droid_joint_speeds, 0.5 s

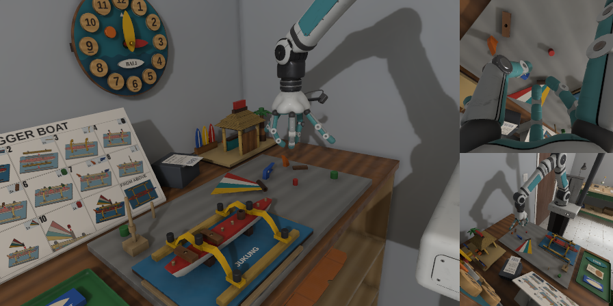R joints 18 26 101 0 53 -107, 570 -159 141, 0 1 -100, 2 100 1, 31, tips 0 -24 146, 110 -36 132, 14 19 147, -13 19 146, -111 -36 131. Torso joints 660. Base. Camera 119 589 432, 64 -69 -35, -75 -66 -6

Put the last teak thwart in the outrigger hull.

[0.25, 0.32, -0.28, 0.00, -0.04, -1.34, 0.80, 0.000, 0.000, 0.000, 0.002, -0.001, -0.001, 0.000, 0.000, 0.000, 0.000, 0.000, 0.000, 0.000, 0.000, 0.000, 0.000, 0.000, 0.000, 0.000]
